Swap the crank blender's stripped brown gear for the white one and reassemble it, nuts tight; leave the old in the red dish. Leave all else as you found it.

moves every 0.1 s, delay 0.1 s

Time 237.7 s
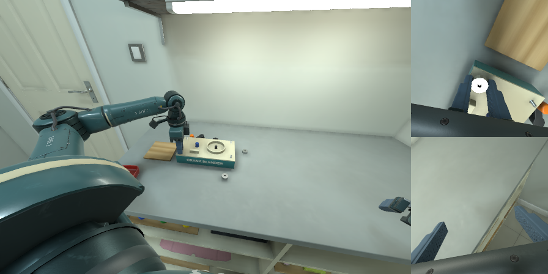C534 R605573279557571542559500419110e622539199 L471595366500600500508500600024e406544328 E539534

L500501500500562500500
L500501500500561500500
L499501500500561500500
L499501500501562500500
L499501500501558499510
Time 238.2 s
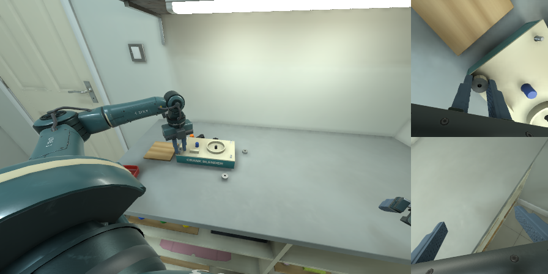C534 R605573279557571542559500419110e622539199 L471595365500600500593501536024e406545328 E539534

L500501500500537499508
L500501500500514500500
hold
L500499500500496500500
L500499500500475500500
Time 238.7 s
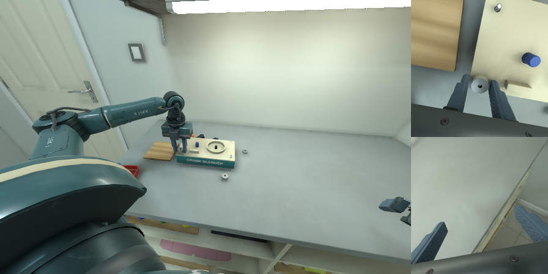C534 R605573279557571542559500419110e622539199 L471595365500600500598500481032e406545328 E539534

L500500500500452500500e499497501
L500500500500441500500
L500499500500439500500
L500500500499438500500
L500500500500438500500
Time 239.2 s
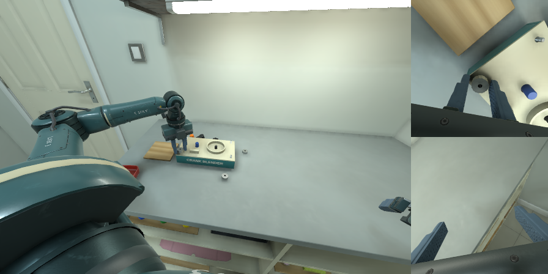C534 R605573279557571542559500419110e622539199 L471595365500600500582500557032e406544328 E539534

L500500500500438500500
L500500500500438500500
L500500500500438500500
L500500500500439500500
L500500500500439499500
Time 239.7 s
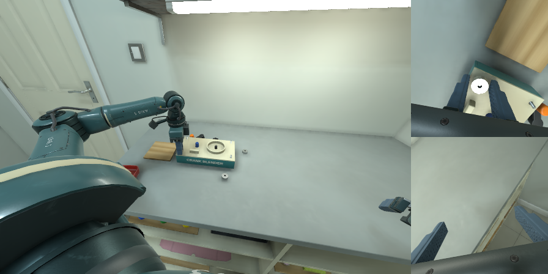C534 R605573279557571542559500419110e622539199 L471595365500600500483500599032e406545328 E539534

L500500500499439499500
L500500500499438500500e499497501
L500500500499438501500
L500499501500438500500
L500500500500439500500
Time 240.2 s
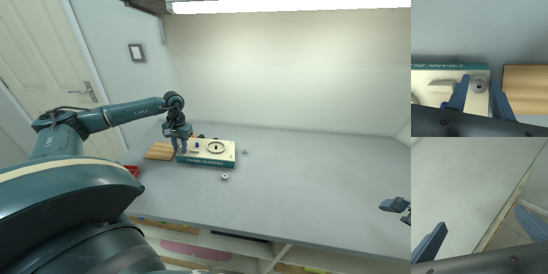C534 R605574279557571542559500419110e622539199 L471595365500600499404500527032e406544328 E539534

L500500500500438500500
L500500500499439500500
L500500500499439500500
L500500500499438500500
L500500500500438500500
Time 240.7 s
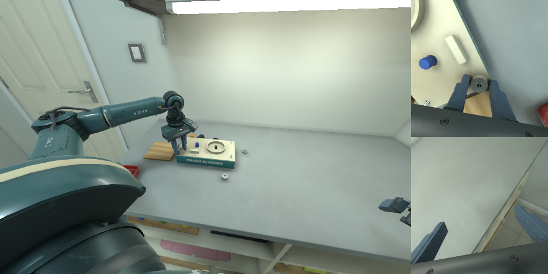C534 R605574279557571542559500419110e622539199 L471595365500600500433500426032e406545328 E539534

L500500500500442500468
L500500500500463500500
hold
L500500500499498500500
L500500500500504500500
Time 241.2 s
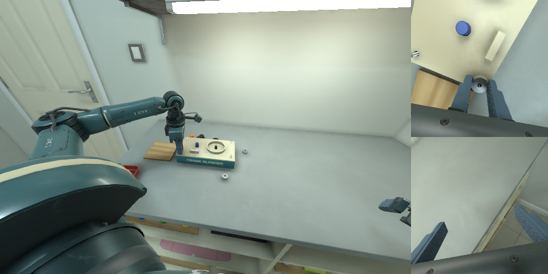C534 R605574279557571542559500419110e622539199 L471595366500600500504500400025e406545327 E539534

L500500500500525500500
L500500500500548500500
L500500500501559500500e500497501
L500500500501561500500
L500500500501562500500
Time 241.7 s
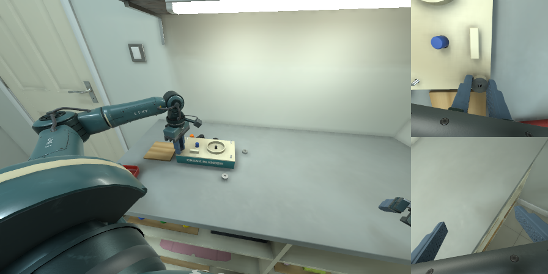C534 R605574279557571542559500419110e622539199 L471595366500600500450500413024e406545328 E539534

L500500500501562500500
L500500500501562500500
L500500500501561500500
L500500500501561500500
L500500500500562500500
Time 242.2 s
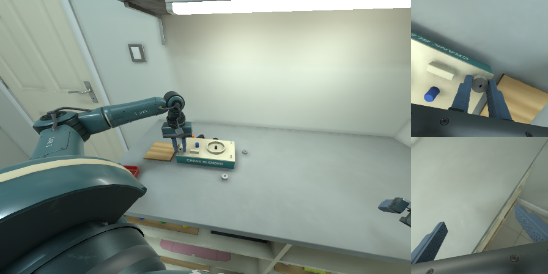C534 R605574279557571542559500419110e622539199 L471595366500600500400500507024e406545328 E539534

L500500500500562500500
L499500500500561500500
L499500500500561500500
L499500500500561500500
L499500500501562499500e498497500
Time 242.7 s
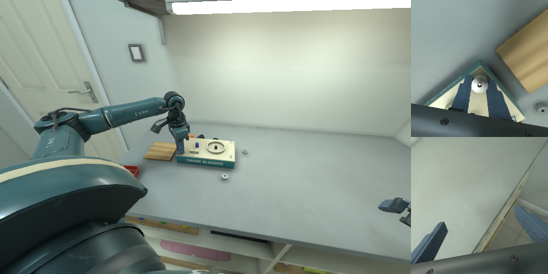C534 R605574279557571542559500419110e622539199 L471595366500600500463500593024e406545328 E539534

L499500500501562499500
L499500500501562500500
L499500500501561501500
L499500500501561500500
L499500501501561500500
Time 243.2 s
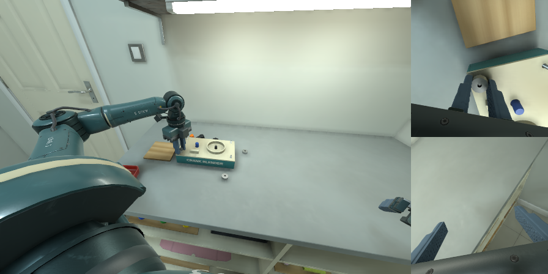C534 R605574279557571542559500419110e622539199 L471595365500600499569500573024e406545328 E539534

L499500501501561500500
L500500501501557500500
L500500501501537500500
L500500501501514499500
hold
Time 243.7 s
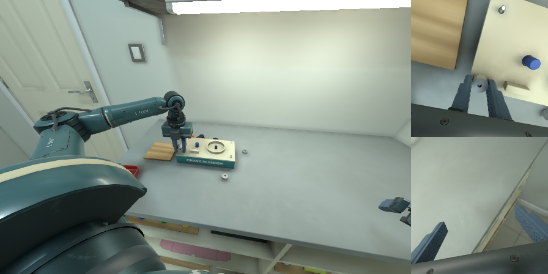C534 R605574279557571542559500419110e622539199 L471595365499600499599500484024e407545328 E539534

hold
L500500501500500500510
L500500501500500500508
hold
hold
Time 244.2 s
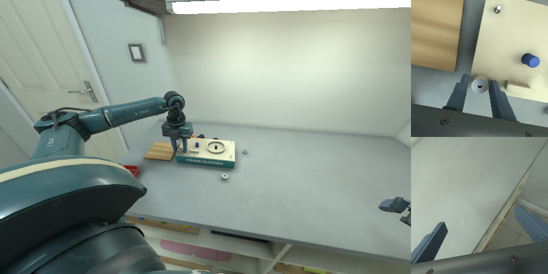C534 R605574279557571542559500419110e622539199 L471595366499600500598501481033e407545328 E539534

L500500499500495499500
L500500499500475500500
L500500500500453500500e499497500
L500501500500441500500
L500500500500439500500
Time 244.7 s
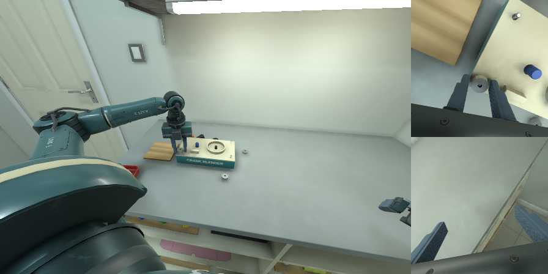C534 R605574279557571542559500419110e622539199 L471595366500600500599500516032e406545328 E539534

L500500500499438500500
L500500500499439500500
L500500500500438500500
L500500500500438500500
L500500500500438500500
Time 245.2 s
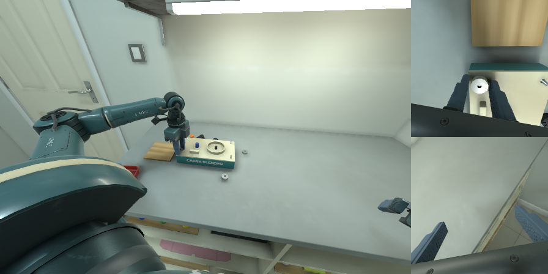C534 R605574279557571542559500419110e622540199 L471595366500600499539501592032e406545328 E539534

L500500500500438500500
L500500500500439500500
L500500500500439500500
L500500500499439500500e499497501
L500500500499438500500
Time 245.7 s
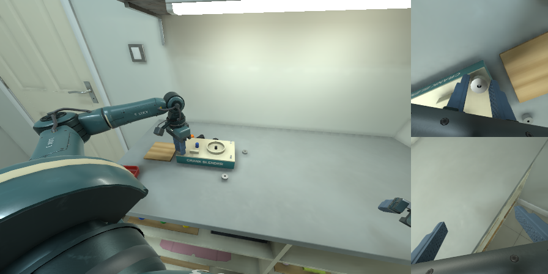C534 R605574279557571542559500419110e622540199 L471595366500600500434500575032e406546328 E539534

L500499500500438500500
L500500500500438500500
L500500500500439500500
L500500500500438500500
L500500500499439500500
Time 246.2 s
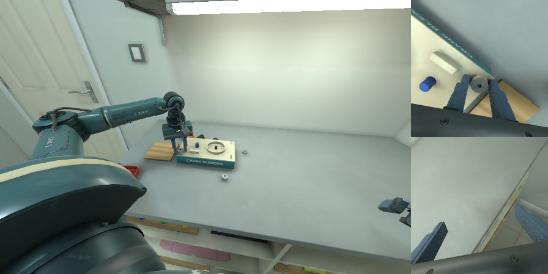C534 R605574279557571542559500419110e622540199 L471595366500600500408500462032e406545328 E539534

L500500500499439500500
L500500500499439500500
L500500500500443500468
L500500500500463500500
L500500500500485500500
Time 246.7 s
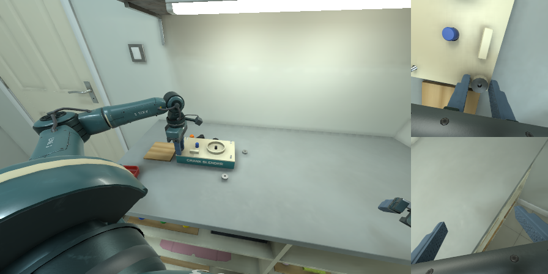C534 R605574279557571542559500419110e622540199 L471595366500600500492500400027e406545328 E539534

hold
L500500500500504500500
L500500500500525500500
L500500500500548500500
L500500500500559500500
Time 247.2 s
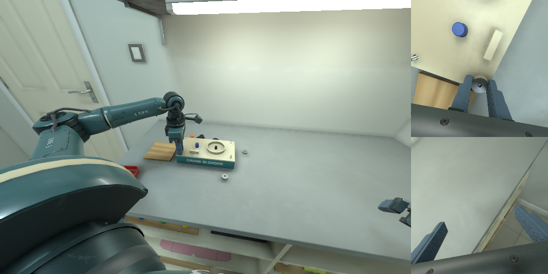C534 R605574279557571542559500419110e622539199 L471595366500600500490500400025e406545328 E539534

L500500500501561500500e499497501
L500500500501562500500
L500500500501561500500
L500500500501561500500
L500500500501562500500
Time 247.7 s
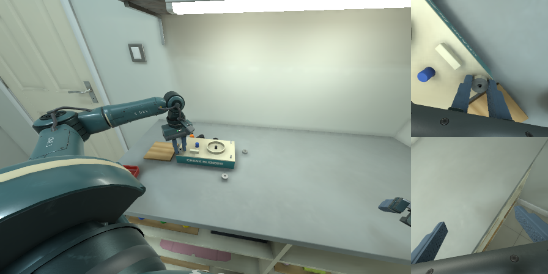C534 R605574279557571542559500419110e622539199 L471595366500600499407499463025e406545328 E539534

L500501500500562499500
L500501500500562499500
L500501500500562499500
L500501500501561499500
L500501500501561499500
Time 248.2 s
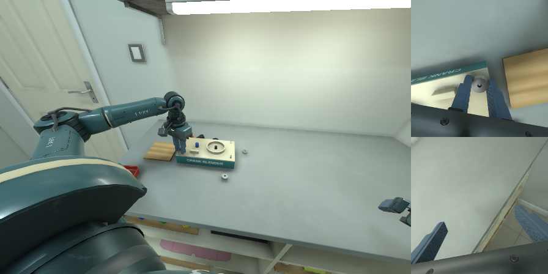C534 R605574279557571542559500419110e622539199 L471595366500600500427500568025e407545328 E539534

L499501500500562500500
L499501500500562500500e499497501
L499501500501562500500
L499501500501561500500
L499501500501561500500
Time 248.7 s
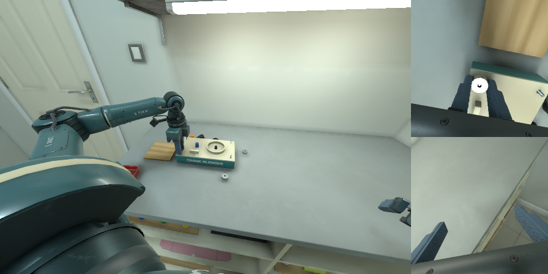C534 R605574279557571542559500419110e622539199 L471595366500600500530500595025e406544328 E539534

L499501500501562500500
L500501500501561500500
L500501501501561500500
L500501501501557500510
L500501501501537500507
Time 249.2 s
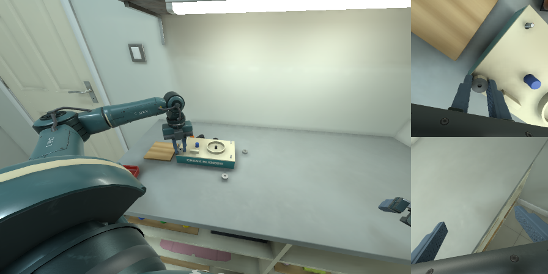C534 R605574279557571542559500419110e622539199 L471595366500600499599500515025e406545328 E539534

L500500500501515500500
hold
L500499500500496500500
L500500500499474500500
L500500500499452500500
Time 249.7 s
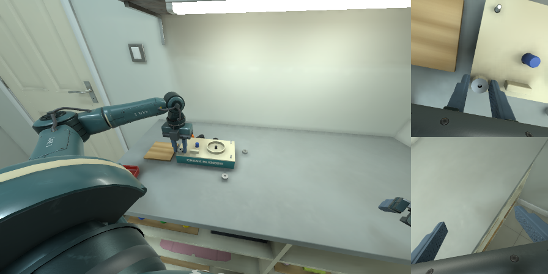C534 R605574279557571542559500419110e622539199 L471595366500600500599500483032e406545328 E539534

L500500500500441500500
L500500500500438500500
L500500500500439500500
Re499500500 L500500500500439500500e499496500
L500500500500439500500
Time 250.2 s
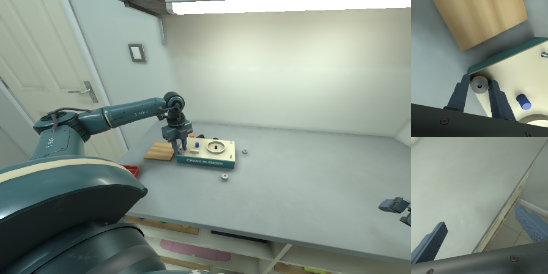C534 R605574279557571542559500419110e622539199 L471595366500600500575501566032e406545328 E539534

L500500500500438500500
L500501500500439500500
L500500500500438500500
L500499500500438500500
L500500500499439500500
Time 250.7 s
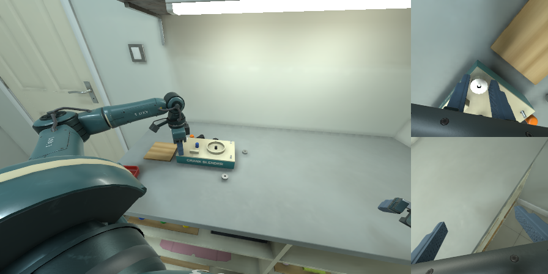C534 R605574279557571542559500419110e622540199 L471596366500600500462500592032e406545328 E539534

L500500500500439500500
L500500500500439500500
L500500500500439500500
L500500500500438500500
L500500500500438500500
